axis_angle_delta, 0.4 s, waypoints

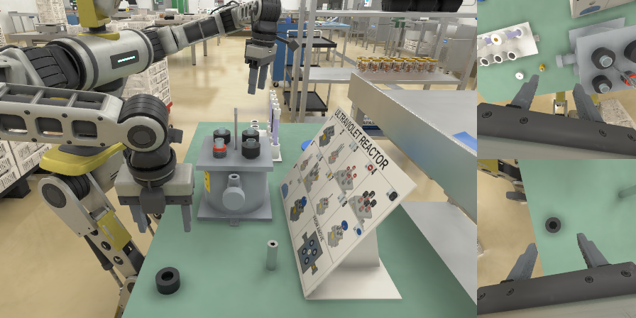R 395 -349 175, -7 20 -98, 95 32 0, 67. L 430 160 297, -11 2 -99, -17 -98 0, 58. Base. Camera 641 -725 523, -26 85 -45, 96 29 1

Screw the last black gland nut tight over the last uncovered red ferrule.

right position: -1.4 1.2 -9.2; rotation: 0.16 0.11 0.98 37.2
left position: -1.0 6.9 3.4; rotation: -0.01 -0.54 0.84 12.1
base: 0.0 0.0 0.0
